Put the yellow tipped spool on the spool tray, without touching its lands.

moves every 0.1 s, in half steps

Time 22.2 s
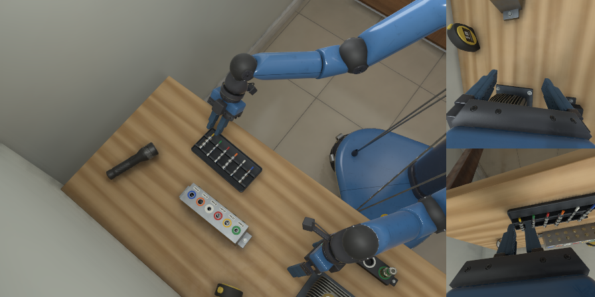C570 R481791371463584460573500432021e581755410 L541786275461592494571534561094e626776302

R508432509528500475500
R508438509525500478500
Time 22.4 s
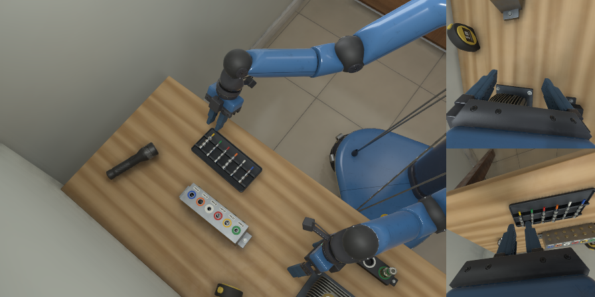C570 R482783372471590469573500432021e576749407 L541786275461592494571534561094e626776302

R507452507519498483500
R505470505514500487500
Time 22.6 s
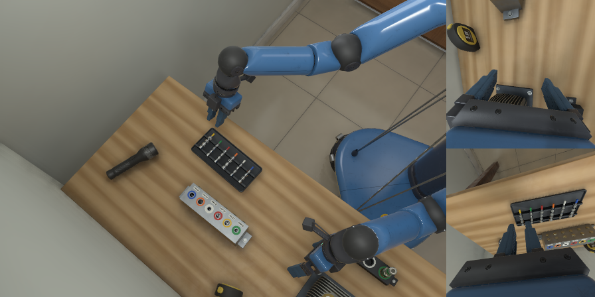C570 R482779373477594475574500432021e572744405 L541786275461592494571534561094e626776302

hold
hold
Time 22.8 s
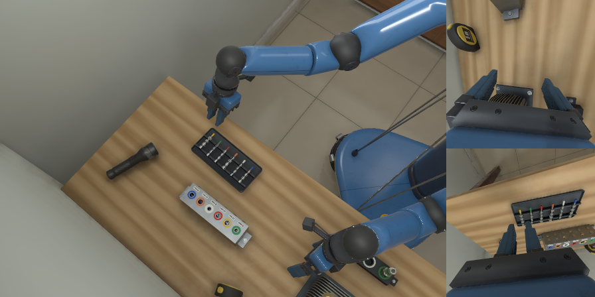C570 R482778373478595476573500432021e571741404 L541786275461592494571534561094e626776302

hold
hold
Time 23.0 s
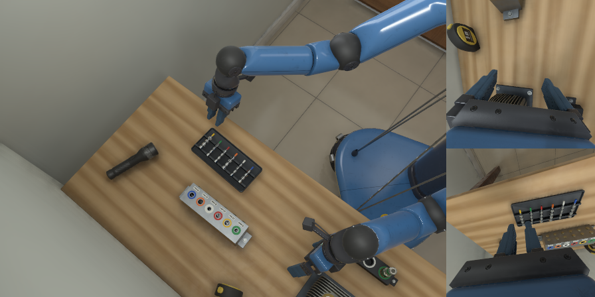C570 R482778373478595476573500432021e571741404 L541786275461592494571534561094e626776302

hold
hold
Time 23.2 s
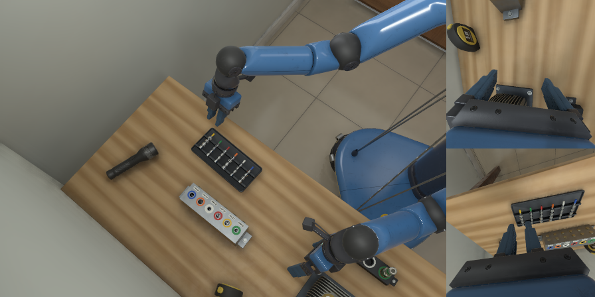C570 R482778373478595476573500432021e571741404 L541786275461592494571534561094e626776302

hold
hold
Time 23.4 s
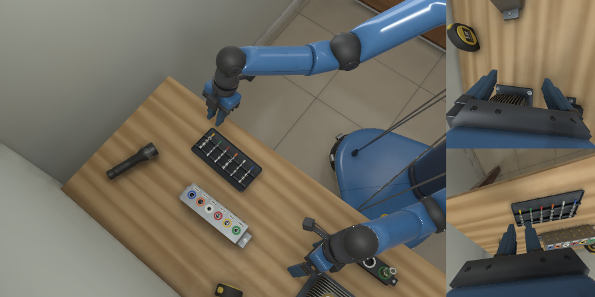C570 R482778373478595476573500432021e571742404 L541786275461592494571534561094e626776302

hold
hold
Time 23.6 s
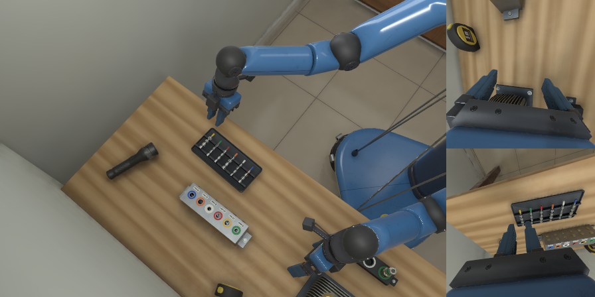C570 R482778373478595476573500432021e571742404 L541786275461592494571534561094e626776302

done
